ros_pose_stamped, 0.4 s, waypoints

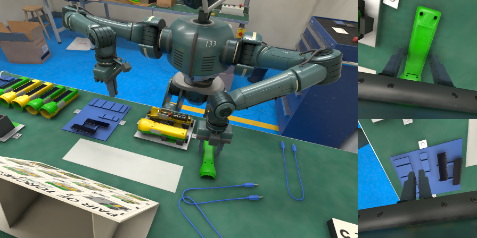R 370 -247 128, 1 0 -100, 100 0 1, 7. L 434 155 25, 0 0 -100, -16 99 0, 53. Base. Camera 895 145 571, -72 -17 -67, -29 96 6
right_pose: {position: {x: 0.3698, y: -0.2468, z: 0.1285}, orientation: {x: 0.707, y: 0.707, z: 0.002, w: 0.002}}
right_gripper: {position: 0.0073}
left_pose: {position: {x: 0.4337, y: 0.1546, z: 0.0248}, orientation: {x: -0.082, y: 0.997, z: -0.002, w: 0.000}}
left_gripper: {position: 0.0525}
base: {forward: 0.0000, left: 0.0000, turn_left: 0.000}

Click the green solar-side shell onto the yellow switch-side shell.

right_gripper: {position: 0.0087}
left_pose: {position: {x: 0.4334, y: 0.1546, z: 0.0203}, orientation: {x: -0.080, y: 0.997, z: -0.002, w: 0.001}}
base: {forward: 0.0000, left: 0.0002, turn_left: 0.000}
